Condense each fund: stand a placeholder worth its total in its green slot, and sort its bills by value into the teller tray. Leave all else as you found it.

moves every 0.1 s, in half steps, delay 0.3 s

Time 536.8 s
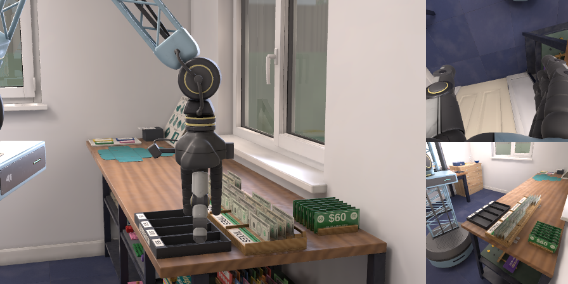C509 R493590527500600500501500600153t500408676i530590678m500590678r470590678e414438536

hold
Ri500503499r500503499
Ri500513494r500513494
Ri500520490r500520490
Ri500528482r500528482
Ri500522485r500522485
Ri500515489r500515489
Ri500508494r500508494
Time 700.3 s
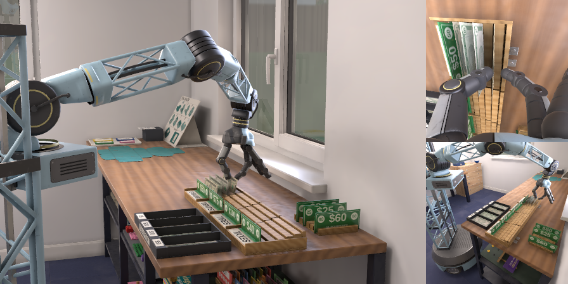C509 R519620767487599496595514529013t500481676i530625657m500517678r470625657e491512668

hold
Rt500506500m500496500
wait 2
Rt500505499m500495499
Rm500495499
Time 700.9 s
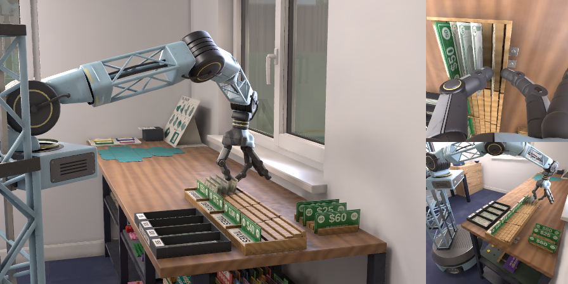C509 R519620767487599496595514529012t500482676i530625657m500517678r470625657e491512668

Rm500495499
hold
hold
hold
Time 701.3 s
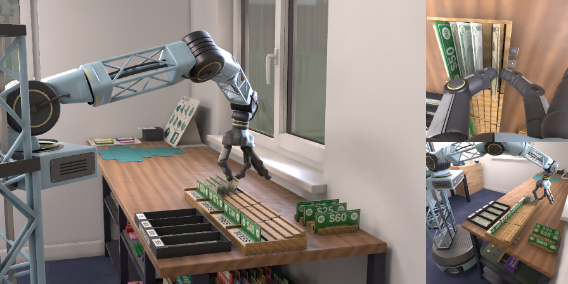C509 R519620767487599496595514529000t500488675i530625657m500511677r470625657e491512668

R500478500e502492492
R500452502500500498500e499474487
R502426502504500489500e491440484
R502416502506500483500e484422480
R500424502506500483500e483430482
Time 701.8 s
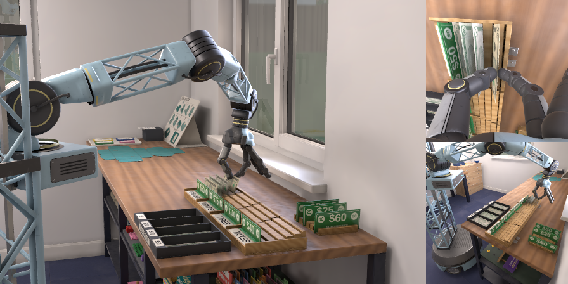C509 R519616768487599496595513529000t500488675i530625657m500510678r470625657e491510667

R500446502503500486500e486452487
R502474502e491474494
R500490500
hold
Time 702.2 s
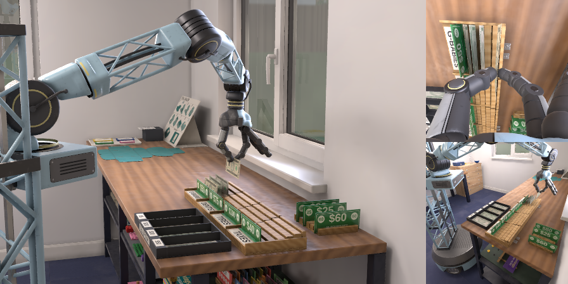C509 R519601768499600500596501529000t500488675i530625657m500510678r470625657e488496663

hold
R500500500
R499500496500498500500
R487500473502488498500
R473498443505474497500
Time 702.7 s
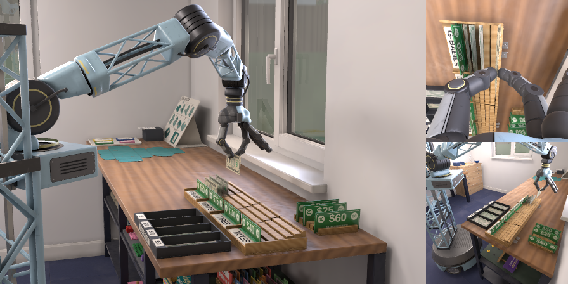C509 R519599768500600500596500529000t500488675i530625657m500510678r470625657e487494663

R461496416507462495500e515444409
R456498401507454495500e515444393
R451500392507450495500e510444384
R447498384509446498500e507448379
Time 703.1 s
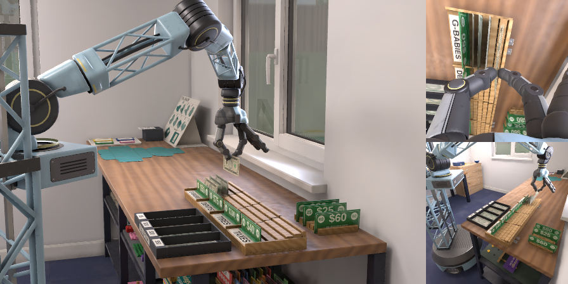C509 R516600760502600502591498541000t500488675i530625657m500510678r470625657e488489657

R447498383509444498500e504456376
R449498383508446500500e494456382
R449500385508446502500e472438402
R447500384508444502500e451424420
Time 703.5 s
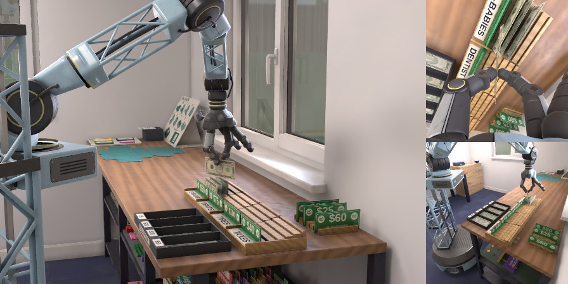C509 R505600737504600509569491572000t500488675i530625657m500510678r470625657e490477633

R449500385508446502500e444426427
R452500388507448504500e449440430
R457500393507450504500e458454430
R458502399507452504500e463468431
